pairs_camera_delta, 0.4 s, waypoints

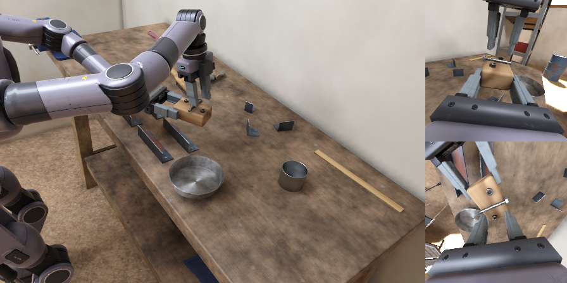R -35 -122 1004, 9 83 55, 66 -46 59, 39. L -95 -98 1058, 90 33 -27, -42 54 -73, 61. Camera 715, 9 -78 -62

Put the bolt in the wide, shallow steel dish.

R: position x=-13 y=-1 z=-3 rotation rx=+4.0 ry=+28.8 rz=+26.8 grip=-17 | L: position x=+0 y=+0 z=+0 rotation rx=+0.0 ry=+0.1 rz=-0.1 grip=-10
